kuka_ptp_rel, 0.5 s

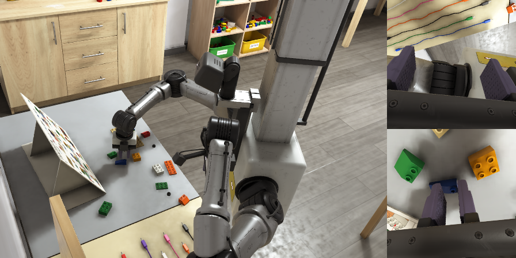R joints 74 51 -84 110 78 -87 145, 486 -247 51, 0 0 -100, -100 -5 0, 20. L joints 128 54 -63 136 149 -108 98, 200 222 427, 1 1 -100, 1 -100 -1, 94. Torso joints 200. Base. Camera 351 903 1182, -9 -76 -64, -99 2 11

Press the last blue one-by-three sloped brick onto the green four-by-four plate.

R: PTP_REL {A1 -1.82, A2 -0.30, A3 -0.60, A4 -0.95, A5 -1.73, A6 1.64, A7 -0.36}
R: GRIP(0.3)
